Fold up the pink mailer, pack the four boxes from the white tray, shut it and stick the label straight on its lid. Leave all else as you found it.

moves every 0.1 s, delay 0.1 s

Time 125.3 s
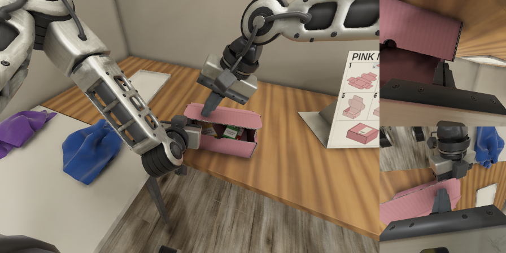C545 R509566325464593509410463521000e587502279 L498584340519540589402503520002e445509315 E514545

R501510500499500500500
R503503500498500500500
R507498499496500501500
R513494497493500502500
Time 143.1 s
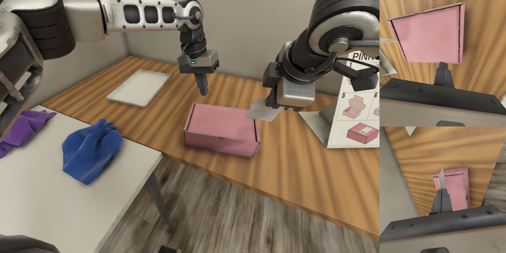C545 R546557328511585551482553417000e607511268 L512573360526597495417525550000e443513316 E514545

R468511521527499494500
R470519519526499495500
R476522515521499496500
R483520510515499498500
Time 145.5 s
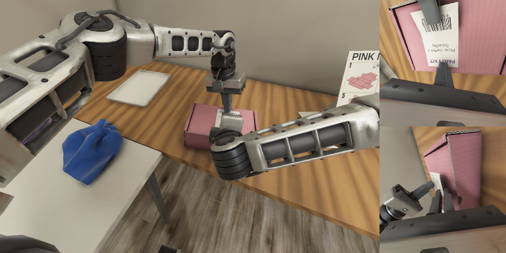C545 R528584334519549585490587452018e584529287 L533587356525597495418524552000e462523317 E514545

R501494504
R501498501
R500500496
R498499489
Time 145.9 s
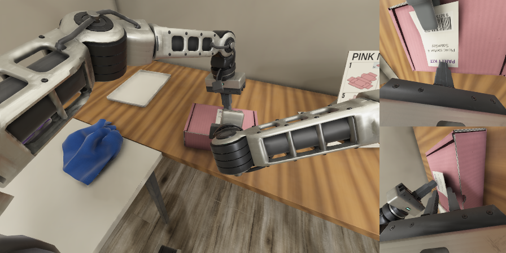C545 R528582335519550584490587451022e585528286 L533587356525597495418524552000e462523317 E514545

R497502480498497500500
R496506473495494501500
R497514471492491502500
R497522474489489502500e514501493
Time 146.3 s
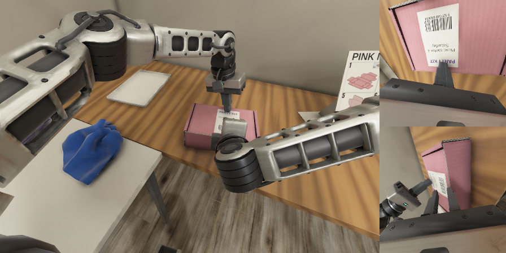C545 R527583327515553584492585448022e586528286 L533587356525597495418524552000e462523317 E514545

R499528485489490502500e513504494
R500529496490493501500e509507496
R501522503493497501500e505505498 L500506495
R501512504 L499506490
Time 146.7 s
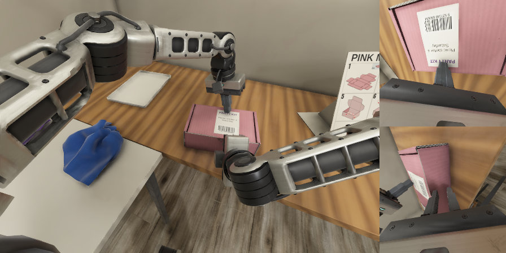C545 R526594320503565576498576435022e591530283 L533588356525597495418524552000e462523317 E514545

L497506482
R501501502 L496506475
L495506472
L495506473
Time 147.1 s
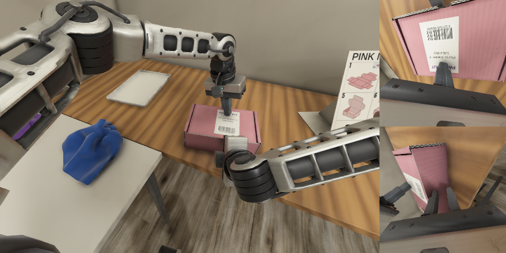C545 R526597321502567574498574433021e591531283 L532587350525597497418523552000e458520317 E514545

L494506473
L494505472
L494505472e490491499
L494505474
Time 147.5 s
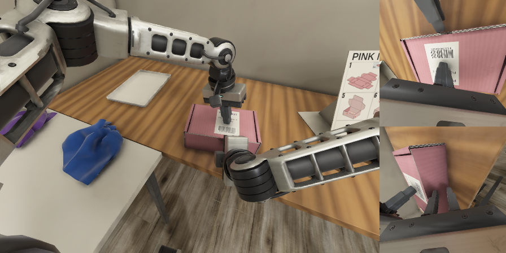C545 R526597321502567574498574433021e591531283 L530588340525597496418524552000e452516317 E514545

L495504479
L496504483
hold
hold
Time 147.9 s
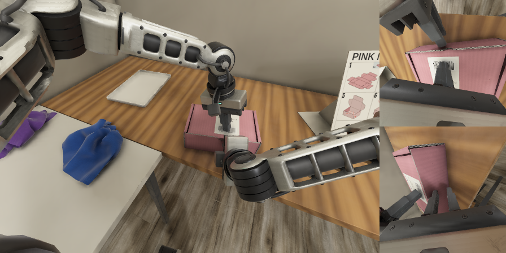C545 R527597321502567574498574433021e591531283 L529588334525597496418524552000e449513316 E514545

L499503496
hold
R499499500 L499502497
R498498497498500499500 L498496498
R496495491494500499509 L495488500499500500514
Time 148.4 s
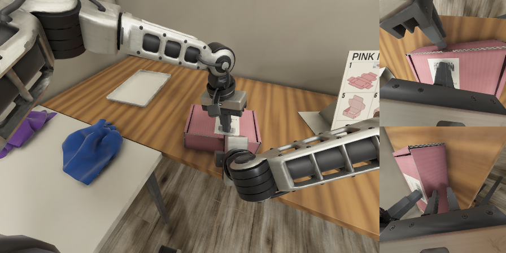C545 R526597321502567574498574433021e591531283 L528588333525597495418524552000e449513316 E514545

R495493482488500499500 L485477507500500500500
R494492476483501499513 L475470512500500500537
R493491473479501499500 L465469515
R493492472477500499512 L459470518500500500522
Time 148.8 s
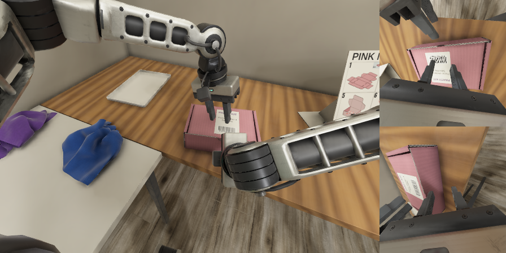C545 R524594313504580559498559419043e590527283 L521578336525597495418524552037e442509315 E514545

R494493472477500500500 L456469519
R494494473477501501505 L458471518500500500510
R496494479482501500500 L466477514
R497496485488500500500 L477484510
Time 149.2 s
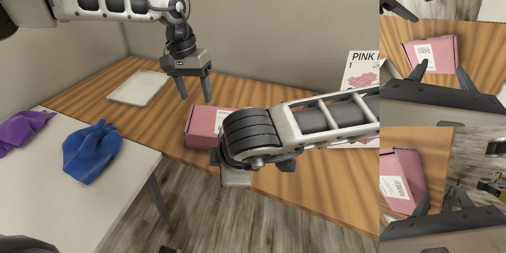C545 R522590301504595530498530405060e590523283 L502565344526597495418524552070e427506312 E514545

R499498492494500500500 L488492506
Le501496499
R500501500
hold
